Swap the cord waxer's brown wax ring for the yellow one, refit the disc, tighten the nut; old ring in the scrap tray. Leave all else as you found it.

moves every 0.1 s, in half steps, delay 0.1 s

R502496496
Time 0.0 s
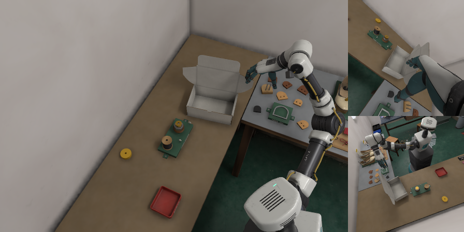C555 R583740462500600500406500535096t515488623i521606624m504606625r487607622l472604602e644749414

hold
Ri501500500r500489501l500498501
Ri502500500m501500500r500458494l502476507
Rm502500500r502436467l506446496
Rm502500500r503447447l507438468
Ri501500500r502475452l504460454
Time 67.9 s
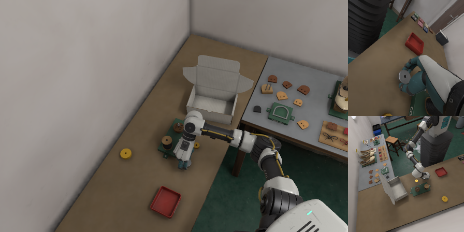C555 R501807403500600500454500411036t515521624i524572625m506572625r490542556l478542551e576752385

hold
hold
Rt500510498i499495499m500495499
Rt500503500i500498500m500498500
Rt500499500i500501500m500501500
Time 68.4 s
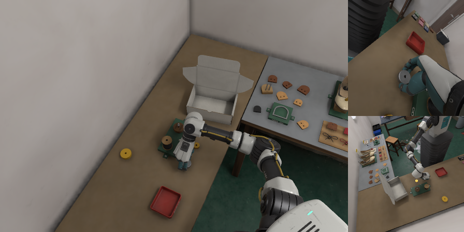C555 R501809403500600500454500411036t515521624i524572625m506572625r490542556l478542551e576753385

Rt500497500i500503500m500503500
Rt500496500i500506500m500506500
Rt500485500i500516500m500515500r500500503l500498503
Rt500488500i500513500r500499504l500499503
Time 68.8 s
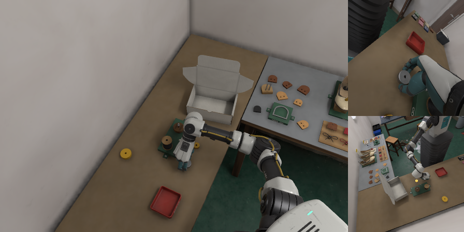C555 R501809403500600500454500411043t515517624i524575625m506575625r490542556l478542551e576753385

Rm500509500r500498507l500499504
Ri499502500r500500504l500499502
Rr500500504l501498504
R501496498r500500502
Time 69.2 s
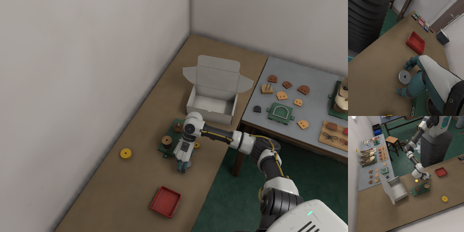C555 R501809403500600500454500411067t515506624i524588625m506587625r490541562l478541555e576753385

R501488498r500500502l501499503
R501480498r500500502
R501466498r500500502l500500502
R501452498r500499501
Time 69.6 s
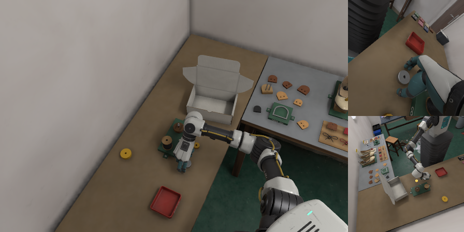C555 R501807403500600500454500411067t515505624i524588626m506587625r490541565l479539558e577752385

R499426506500504500500
R498408517500510500500
R495406538500520500500
R491420554500530500500
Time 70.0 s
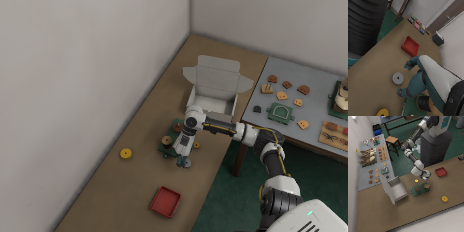C555 R501795405500600500452500412067t515505624i524588626m506587625r490540566l478539560e579743390

R488442563500536500500
R486460567500536500500
R486478567500538500500
R486488567500538500500
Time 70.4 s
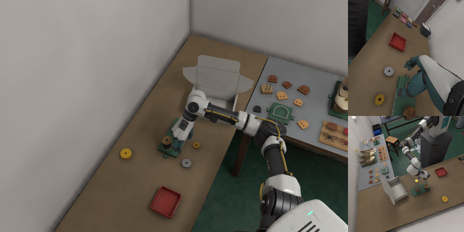C555 R499783417500600500434500425067t515505624i524588626m506587625r490540566l478539560e578735393

R488494568500538500500
R488498568500538500500
R488502568502538501500
R486504567502536501500
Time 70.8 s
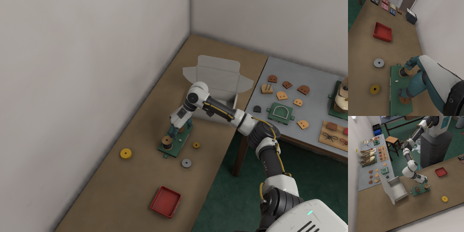C555 R496782430500600499417500444067t515505624i524588626m506587625r490540566l478539560e572738392

R486510567502536501500
R488522563503534499500
R493548541503524499500
R496568516503512499500
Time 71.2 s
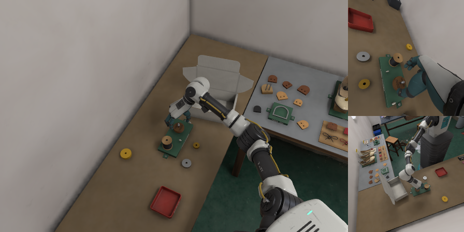C555 R494785444500600500406500466067t515505624i524588626m506587625r490540566l478539560e563741391

R500566500
R502548496
R502522496
R502506496500500500500
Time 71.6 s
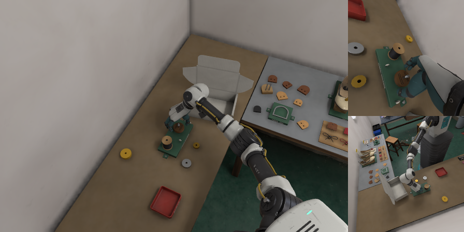C555 R493797447500600500404500471067t515505624i524588626m506587625r490540566l478539560e558746389

hold
hold
hold
Rt500513500i500489500m500488500
hold
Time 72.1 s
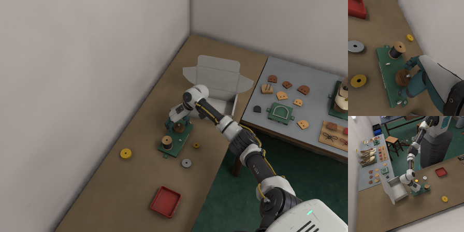C555 R493798447500600500404500471067t515505624i524588626m506587625r490540566l478539560e557746389

Rt500512500i500489500m500488500
Rt500501500i500501500m500500499
Rt501507499i500500499m500499499r500500498l501500498
Rt501513498i500497499m500496498r500500497
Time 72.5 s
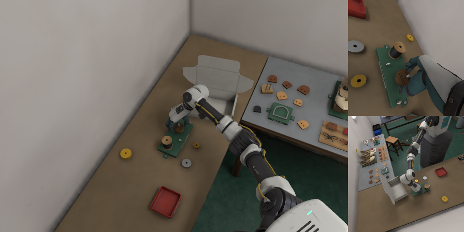C555 R493798447500600500404500471049t515514624i524578626m506578625r490540566l478539560e557746389

R502486496t501513498i499495499m500494499l501501497
R502468496t500514498i499492499m500492499r500500497l501500497
R503452495m500491499r500500497
R503444495l500500498
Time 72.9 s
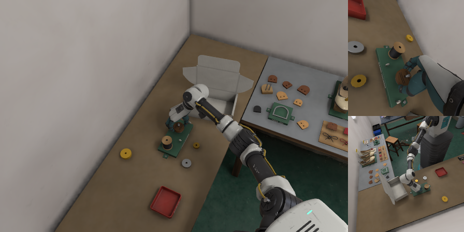C555 R493796447500600500404500471048t515516624i523579625m506578625r490540563l479539557e557745389

R503444495t501514498r500500497l500500498
R502444496l500500498
R496446482
R486450457500498500500r500501498l500501498
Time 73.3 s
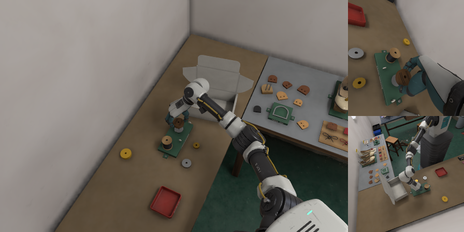C555 R493787447500600500404500471047t515516624i523578625m506578625r490540559l479539554e560742391

R476460428500496500500
R466474402
R462486389499496502500r499501498l500501499
R460492384499494502500
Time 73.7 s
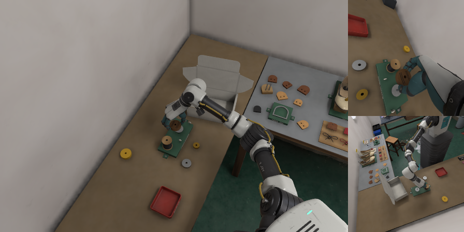C555 R489779435500600500405501469047t515516624i523578625m506578625r490541558l479540552e569741392

R462494385499494502500
R464496384500494500500r500502499l500501499
R472498383500494500500
R477496381500494500500
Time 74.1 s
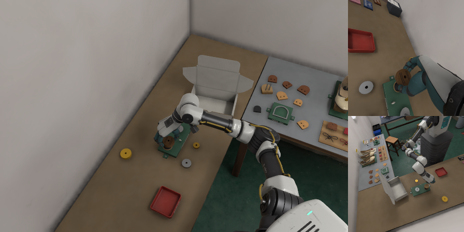C555 R481779413500600500406500466047t515516624i523578625m506578625r490542556l478541551e574743390

R484496380499494502500
R491496379497494501500
R498498380498494499500
R502500380500494500500
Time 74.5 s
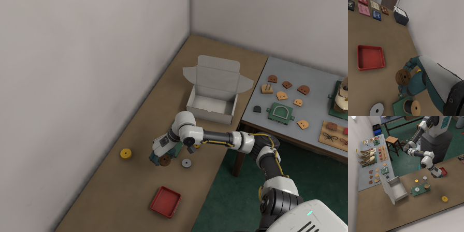C555 R478779390500600500408500462047t515516624i523578625m506578625r490543556l478542550e575750387

R504512381500494500500
R505526384
R504548399500496500500
R503572423500496500500
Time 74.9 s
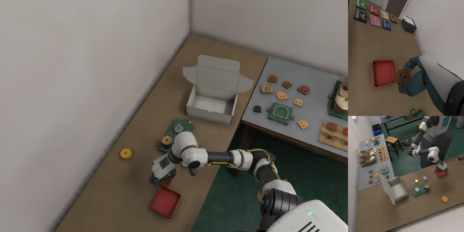C555 R478781368500600500409500459047t515516624i523578625m506578625r490543556l478542550e571766375

R503580450
R503570472
R501546489
R499520497
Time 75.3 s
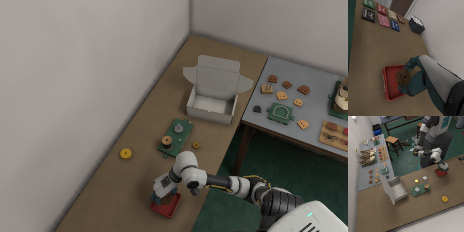C555 R479796357500600500410500457047t515516624i523578625m506578625r490543556l478542550e570781355

hold
hold
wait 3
R498498499
hold
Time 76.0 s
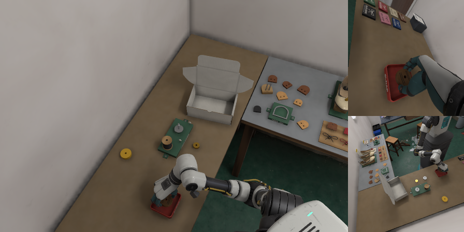C555 R479798357500600500410500457047t515516624i523578625m506578625r490543556l478542550e570783353

hold
hold
R499510497
R500524500
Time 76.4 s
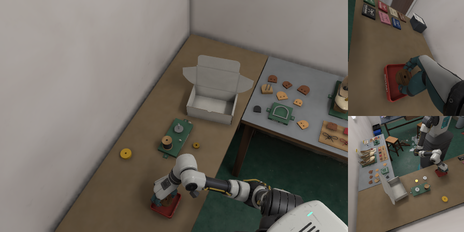C555 R479799357500600500410500457047t515516624i523578625m506578625r490543556l478542550e570783353

R500534500
R500532500
R499526497
R501518498
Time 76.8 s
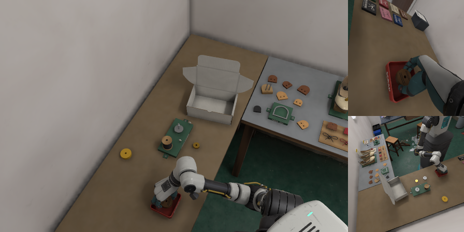C555 R478805357500600500410500457047t515516624i523578625m506578625r490543556l478542550e571784350

R501510498
hold
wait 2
Rt500507499i500497500m500496499
R499494497t501500500i500499500m500499500
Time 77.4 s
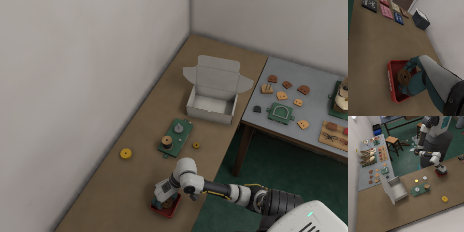C555 R479807357500600500410500457047t515516624i523578625m506578625r490543556l478542550e571785349

R499488497t500498500i500502500m500502500
R501478498t500496500i500504500m500504500
R501464498i500504500m500504500
R497454501501502498500t500497500m500503500
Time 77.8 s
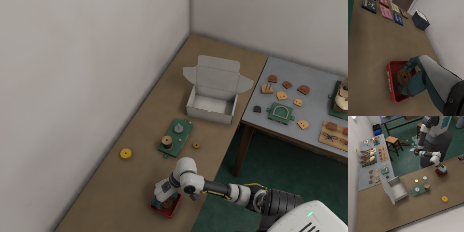C555 R478806357499600500410500457052t515514624i524580625m506580625r490543556l478542550e571784349

R482452518501514498500r500499502l500499501
R468458537500528500500r500498506l501498505
R459470551500536500500r500498505l500498504
R455480554500540500500r500498507l501499506
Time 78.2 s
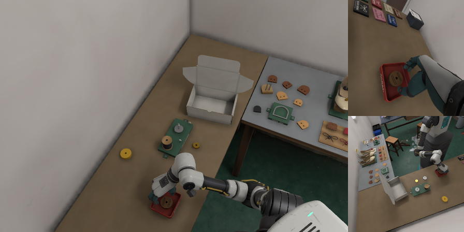C555 R476798360500600500406500465057t515511624i524583625m506582625r490542558l478541552e567783353

R453486553500540500500
R453490553500540500500r500499504l501500504
R454492555502540501500r500500502l500500502
R455494554502540501500
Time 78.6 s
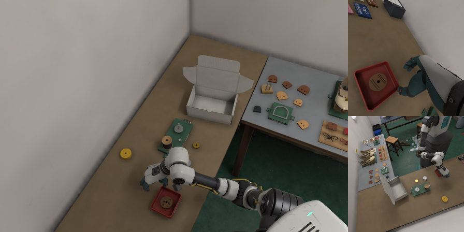C555 R467795371500600500400500491057t515511624i524583625m506583625r490540565l479540558e557782353

R455494554502540501500
R455494554500540500500l500500501
R455494554500540500500
R453496553502540501500
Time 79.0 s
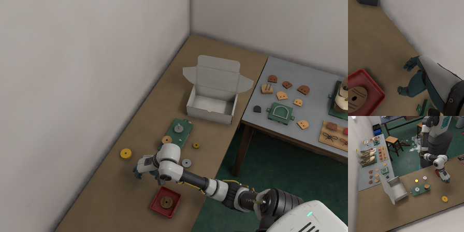C555 R458795382500600499402500518057t515511624i524583625m506583625r490540566l478539559e547781351

R456496552503540499500
R456498552503540499500
R455496554503540499500
R455498554502540501500
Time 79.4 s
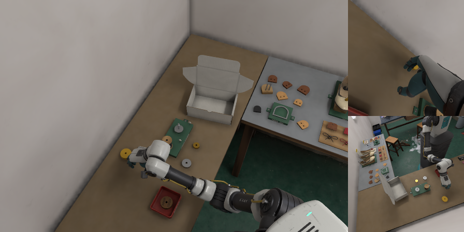C555 R449794393500600499410501543057t515511624i524583625m506583625r490540566l478539560e535778349

R456498552502540501500
R457500550502538501500
R463500542502532501500
R471500535502526501500
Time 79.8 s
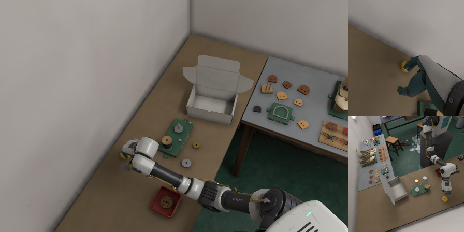C555 R440795404500600500424500565057t515511624i524583625m506583625r490540566l478539560e523771348

R478500527502522501500
R480500526502520501500
R481500524500518500500
R481500524500518500500
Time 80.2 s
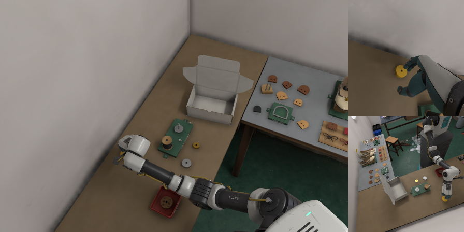C555 R435796410500600500436500577057t515511624i524583625m506583625r490540566l478539560e516765349

R479502523500518500500
R480506521502518501500
R484512519502516501500
R488516514502512501500
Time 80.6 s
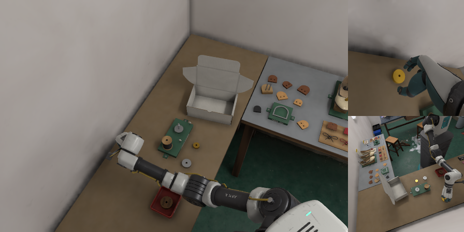C555 R431797416500600500446500584057t515511624i524583625m506583625r490540566l478539560e510758350

R495512506
R497502501500502500500
R501496498
hold
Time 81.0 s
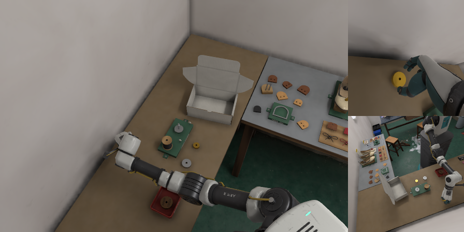C555 R429800418500600500450500587057t515511624i524583625m506583625r490540566l478539560e507755350

hold
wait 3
R504494497
hold
hold
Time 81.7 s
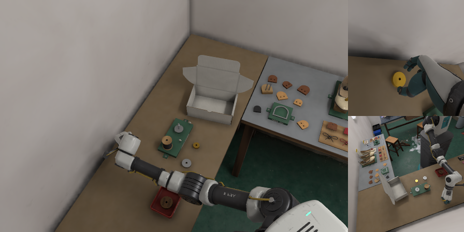C555 R429800418500600500450500587057t515511624i524583625m506583625r490540566l478539560e507755350

hold
R502516496t500495500i500505500m500505500
R500534496
R501542494500502500500
R500532496m500502500
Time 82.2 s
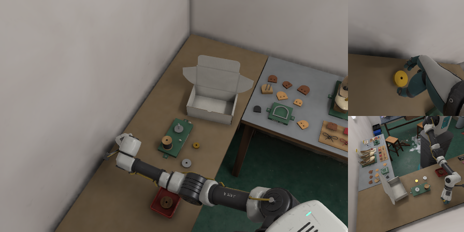C555 R429804418500600500450500587065t515507624i524587625m506587625r490540566l478539560e507755350

R502518496
hold
hold
hold
Rt500507500i500493500m500494500
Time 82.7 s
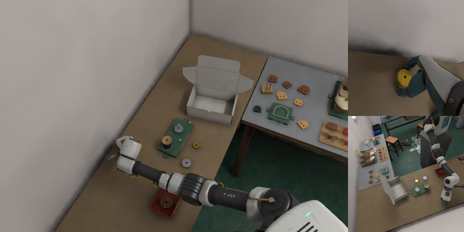C555 R429808417500600500451500587067t515506624i524588625m506588625r490540566l478539560e507755349

Rt500513500i500487500m500488500
Rt500513500i500487500m500488500
Rt500502500i500499500m500499500
Rt500506499i500499500m500500499r500500499l501500499
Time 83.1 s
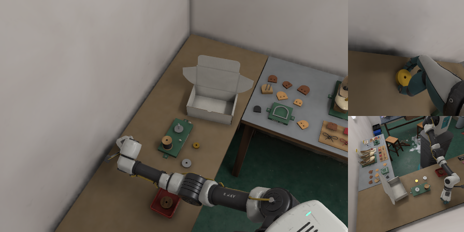C555 R429808418500600500451500587049t515514624i524578625m506579626r490540566l478539560e507755349

Rt501512499i499497500m500497499r500500497l501500497
R503492499t501514498i499494499m500494498
R503476499t501514499i499491499m500492499r500500497
R504458497t501513498i499490499m500491499r500500497l501500498
R504444497502498501500m500492499l501500498
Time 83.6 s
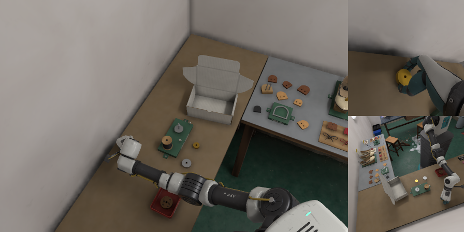C555 R429807418500600500451500587048t515517624i524579625m506579625r490540563l479540557e507755349

R507442499500496500500t501514498r500500497l500500498
R513442502500492500500t501515498i499492499r500500497l500500498
R518442505500490500500
R525448508500486500500r500501498l500501498
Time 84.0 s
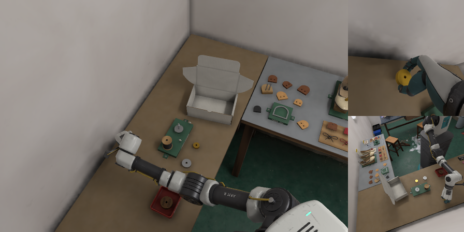C555 R430797418500600500449500586047t515516624i524578625m506578625r490540559l479540554e508756350

R530452511500482500500
R538456514500478500500
R545460518500474500500r499501499l500501498
R555462523500468500500
